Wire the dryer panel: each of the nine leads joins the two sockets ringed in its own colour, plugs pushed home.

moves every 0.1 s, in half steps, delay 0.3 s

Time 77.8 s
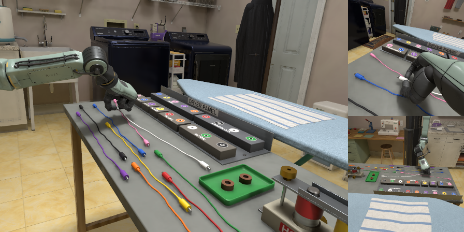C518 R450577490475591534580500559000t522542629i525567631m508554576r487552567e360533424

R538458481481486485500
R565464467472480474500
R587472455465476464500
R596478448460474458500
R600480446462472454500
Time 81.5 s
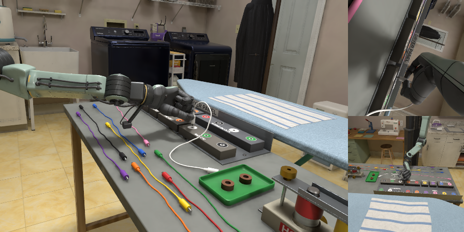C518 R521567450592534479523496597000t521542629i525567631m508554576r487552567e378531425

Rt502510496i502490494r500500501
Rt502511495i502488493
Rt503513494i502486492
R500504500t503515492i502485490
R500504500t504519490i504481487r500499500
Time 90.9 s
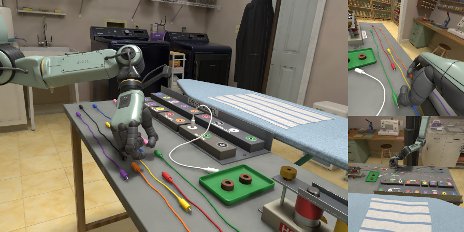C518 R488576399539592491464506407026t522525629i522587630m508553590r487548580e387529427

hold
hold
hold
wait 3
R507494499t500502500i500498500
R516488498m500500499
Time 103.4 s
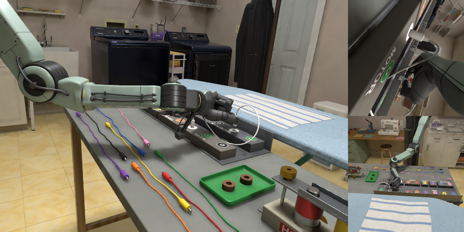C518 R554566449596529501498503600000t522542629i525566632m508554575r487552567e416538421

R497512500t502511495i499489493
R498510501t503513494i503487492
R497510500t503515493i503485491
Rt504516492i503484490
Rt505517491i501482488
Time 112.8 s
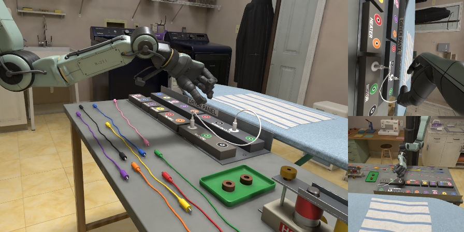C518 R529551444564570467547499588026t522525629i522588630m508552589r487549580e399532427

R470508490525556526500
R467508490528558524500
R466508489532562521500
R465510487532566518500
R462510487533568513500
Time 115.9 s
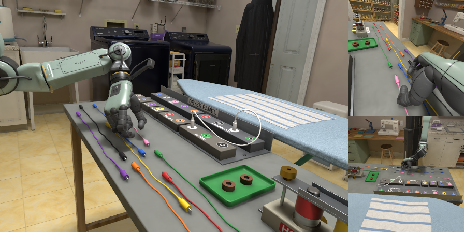C518 R477576431542590493471506405026t522525629i522588630m508552589r487549580e380538433

R526524495494526502500i500495500
R526528495494526502500t500502500i500495500
R522528496497522502500t500502500i500495500
R513522497498514501500t500502500i500495500
R504514499498506501500t500503500i500495500
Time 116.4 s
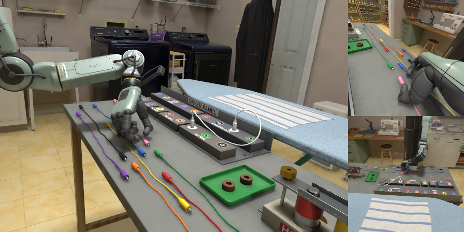C518 R481580429539590482455502411018t522530629i523582630m508552589r487549580e388535436

R499510498t500503500i501495500
Rt500503501i501495500
Rt499504501i500495501
Rt499504501i500496501
Rt499504501i500495501
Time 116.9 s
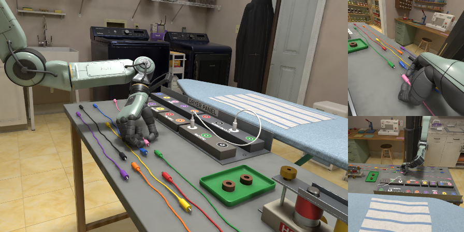C518 R484584429536590477446500416011t523534628i524574630m508552589r487549580e396532439

Rt499504500i500495500
Rt499499500i500498500
Rt500504499i501496498m500500499r500500499
Rt500508497i502492496m500500496r500500496
Rt500512496i502489494
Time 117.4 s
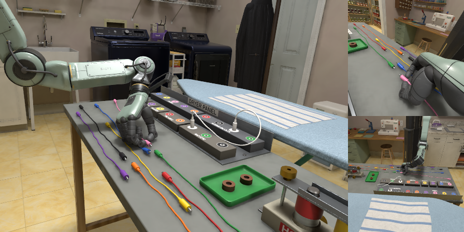C518 R484584429536590477446500416004t523538628i524569631m508552589r487549580e396532439

Rt500511496m500500496r500500496
Ri501491496m500500496r500500497
Rm500500496r500500497
Rt501510497m500500496r500500497
Rt500511496i502490495m500500496r500501497
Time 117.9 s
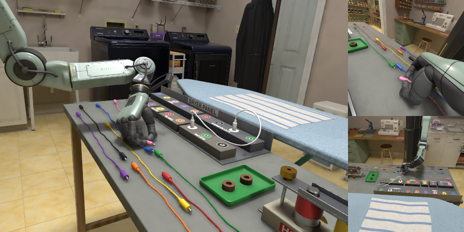C518 R484584429536590477446500416000t523540627i525566629m508552585r487549575e396532439

hold
R498504501500498500500t501515494i503486492m500500497r500501497
R497494502500494500500t501516493i503485491m500501497
R496482511501484502500t501517493i503484491r500501498
R494468525502470503500t502516493i503485491m500502498r500501498
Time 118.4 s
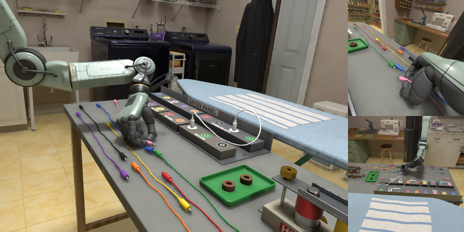C518 R484584429536590477447500415000t523541627i525566630m508552578r487550570e396532439

R490464546502454506500t501511495i502488494
R485466569502440509500t501508496i501491495m500501499r499501498
R483472586501430512500t501510495i501489494r499501499
R483478596498424514500t502512495i502488493r500501500
R482482600498422517500t502514494i503486492
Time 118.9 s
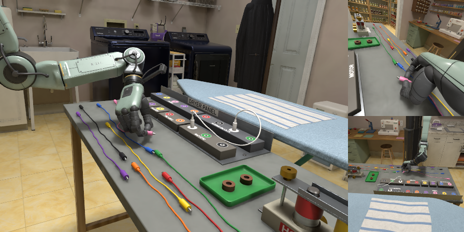C518 R482576439537593491479500402000t522541628i526566631m508555575r487551567e387536437

R483484602496422518500t502515493i503485491
R484484601493422518500t502517491i501483489
R486484602489422519500t503517491
R486484602486424518500m500500501
R484484603483424518500
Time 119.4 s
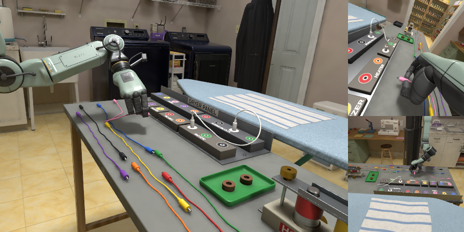C518 R476571468520598509550498413000t522541629i525566631m508555575r486552567e378538438

R484484603479424516500
R484484603474424512500
R484482603472426509500
R484484603468426507500
R484484603463426501500
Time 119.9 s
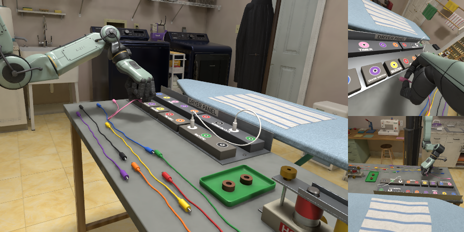C518 R472567492502600499592498462000t522541629i525566631m508555576r486552567e381536443

R484484603458428495500
R483486602455432487500
R480488599453434478500
R480494592454438473500
R482502582456446469500
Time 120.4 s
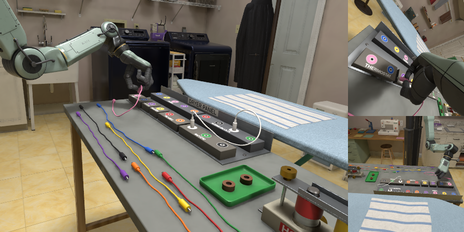C518 R468563519513593465595499531000t522541628i525566631m508555576r486552567e384532457

R486512564463456468500
R490524546474468472500
R494530528484480479500
R497526512494490489500
R500518503499496496500t502516491i503484490
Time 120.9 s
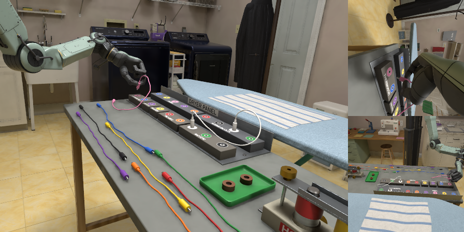C518 R465562540556564448568500573000t522541628i525566631m508555576r486552567e380528467

Rt502512494i502488493m500500499
Rt501508496i501492495
R500500500
hold
hold
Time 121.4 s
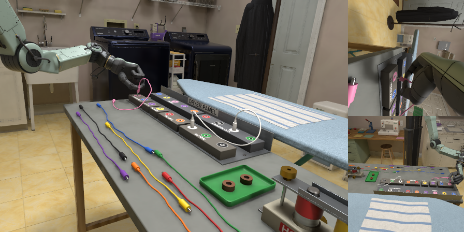C518 R465566543564557449563499578000t522541628i525566631m508555575r486552567e378529468

hold
R498502501497500492500
R495502504492500483500
R494504505488500479500
R494502505490500480500
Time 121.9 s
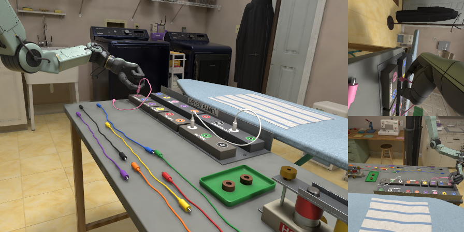C518 R465566543565557449563498578000t522541628i525566631m508555575r486552567e378529467

R495502504492500483500
R497504502494500489500m500500501
R498508501
R500510500499500498500
R500514500
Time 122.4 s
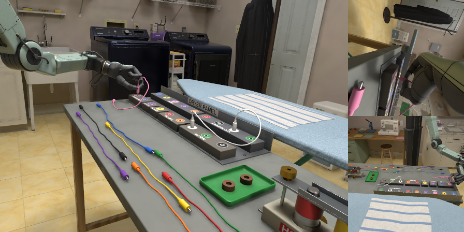C518 R464566544573540445562494578000t522541628i525566631m508555575r486552567e376528470

R500516500
Ri502491495
Rt503510495i502489494
R502508499t503512494i502488493
Rt503514493i503486492
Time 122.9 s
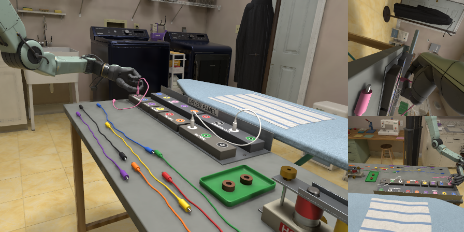C518 R463569544574539444562494578000t520541628i525566631m508555576r486552567e376527472

R500506497500500500500t504518491i504482489m500499500r500499501
R500506497503500498500t506527484i506475482
R499506496506500495500i506474480
R499508496506500495500t506529483
R500510497504500495500i506473479
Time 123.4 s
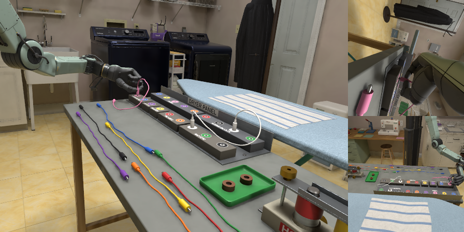C518 R463569544574539445562493578000t521541628i525566631m508554576r487552567e376527472

R502516499
R502524499
R503528498
R502532496
R500532497
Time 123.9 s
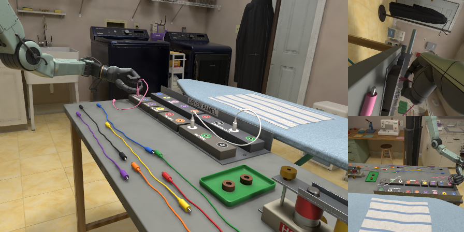C518 R463570544575538446562487578000t520542628i525566632m508554576r487551568e375527471

R500536497
R503536498
R503532498
hold
hold
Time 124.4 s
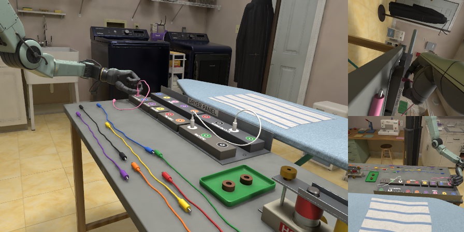C518 R463572544575538446562487578000t516543628i525566632m508554576r487551568e376527472

R502514496
R502504496
R503498498498502501500
R500494497
hold
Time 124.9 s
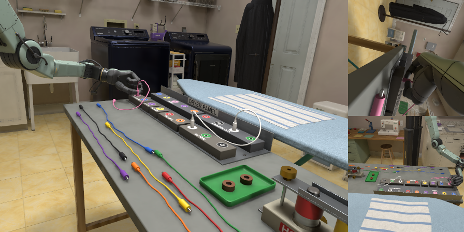C518 R463572544575539447562487578000t516543628i525566632m508554576r487551568e376527471

Rt508525485i505475481r500501499
Rt508527482i506473478
hold
Rt506521488i504478485
R502500499t502508497i501492496
R502504499t500499500i501500500
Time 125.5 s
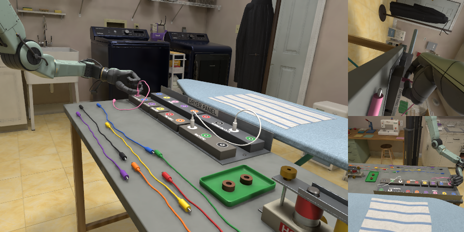C518 R463571544575538446562488577000t517543628i525566632m508554576r486552567e375528471

R500506497i500501500
Rt501499500i500501500
Rt501499500i500501500
R500502500t501497500i500502500
R491496505t502493500i499508499m500499504r500498504
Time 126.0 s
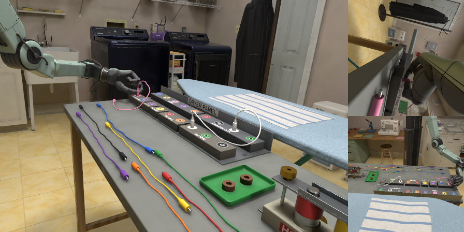C518 R463572544575538446562488577000t517541628i525567632m508554576r486552567e376527471

R481488512t504490500i498512498m500498508r500498506
R464472523502500503500t504490500i498513498m500498509r500499506
R455458527506502508500t502490502i498510499m500500507r500499507
R463454511513506517500t501491501i499508500m500501506r500499506
R477458493519508528500t500495500r500498505
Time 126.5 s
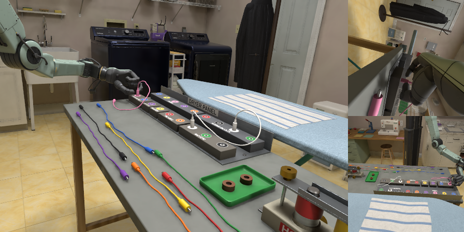C518 R460570546575539446562488577013t520533628i524578631m508552582r487550572e375527472

R486462478524510534500t501499499r500499503
R490470467532512538500
R494480459539514543500
R495488451545518549500t500501500
R496496445552520551500
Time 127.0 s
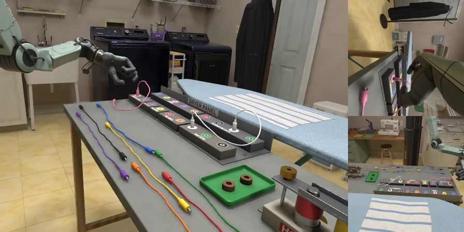C518 R451559545556568453571490570027t522524628i522587630m508553589r487548579e373530467

R495504441558522552500
R493516439561522549500
R492530441560522545500
R491544446558522539500
R493552455553520532500
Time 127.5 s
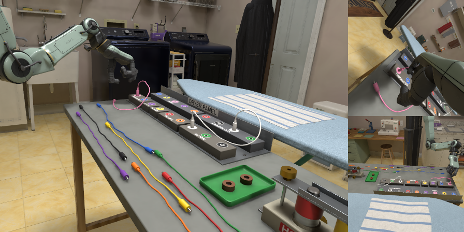C518 R448560533515598486584495554026t522525628i522587630m508553589r487548580e376535454

R493554465541514524500
R494546476529510515500
R497532487519508508500
R499520493511504504500
R499510496
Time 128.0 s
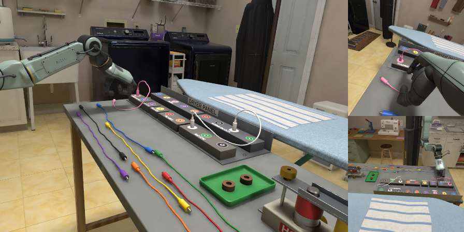C518 R445572523486594533592500538026t522525628i522587630m508553589r487548580e367540431

hold
hold
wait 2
R492500509498508501500
R483502518498516501500
R474502528499524498500
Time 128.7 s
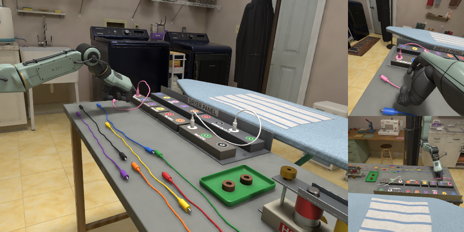C518 R444576521485591540593500536026t522525628i522587630m508553589r487548580e363540427

R469502534499528498500
R474500528500522500500
R483500518500514500500
R493500508500508500500
hold
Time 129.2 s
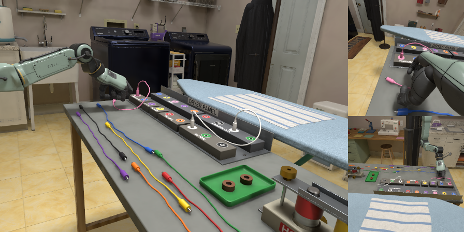C518 R439576527491591541598500520026t522525628i522587630m508553589r487548580e362540427

hold
hold
hold
R499508511t500503500i500497500
R497516522502500499500t500505500i500495500
R496528531
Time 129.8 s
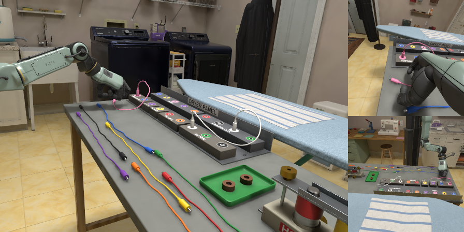C518 R437576529495591541599500513026t522525628i522587630m508553589r487548580e362540428

R494536532t500503500i501495500
R497532522t500502500i501495500
R499522511i501495500
Rt500502500i500495500
R499508498t500503501i500495500
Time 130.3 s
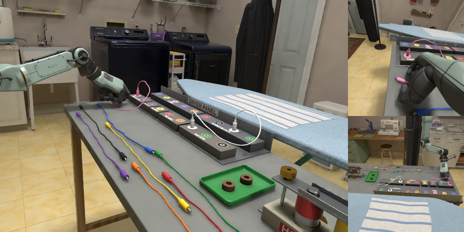C518 R437582535495591542599500513018t522530628i523582630m508553589r487548580e364540431

Rt499503501i500495500
R500508500500500500500t499504501i500495500
Ri500495500
Rt499504500i500495500
Rt499504500i500495500
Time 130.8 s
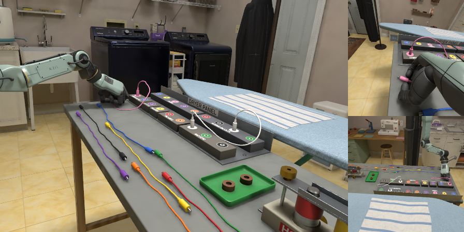C518 R436584537495591542599500513010t523534628i524573630m508553589r487548580e364540432

Rt499504500i500495500
Rt499504501i500495500
Rt499499501i500499500
Rt500503499i501497498m500500499r500500499
Rt500508497i501493495m500500496r500500496
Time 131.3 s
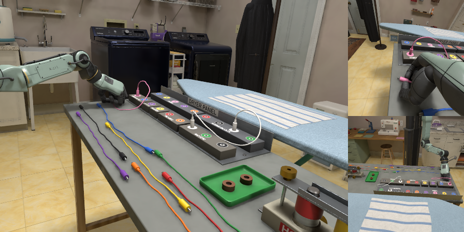C518 R436584537495590542599500513003t523538628i525567631m508553589r487548580e364540432

Rt500511496i502490494
Ri502491495m500500496r500500496
Rt500511496i502490495m500500496r500500497
Rm500500496r500500497
Rm500500496r500501497
